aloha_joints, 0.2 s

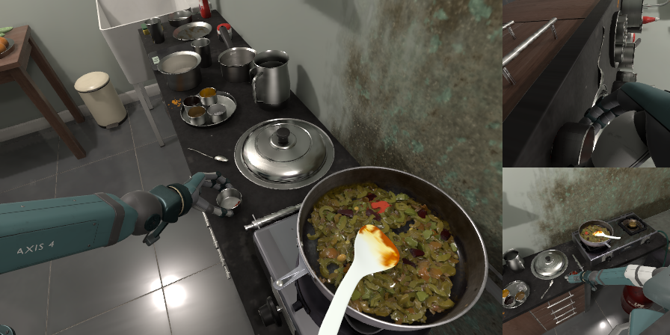R joints -77 25 108 -9 -59, 223 616 26, 61 35 -71, -50 86 0, 51, tips 15 11 124, 21 76 125, 4 77 125. Torso joints 477. Camera 482 286 589, -32 58 -74, 92 38 -10
[-1.346, 0.438, 1.890, -0.154, -1.029, 0.53, 0.015, 0.011, 0.124, 0.021, 0.076, 0.125, 0.004, 0.077, 0.125, 0.477]

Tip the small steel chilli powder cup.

[-1.346, 0.438, 1.890, -0.154, -1.029, 0.37, 0.016, 0.032, 0.121, 0.020, 0.062, 0.122, 0.004, 0.068, 0.123, 0.477]
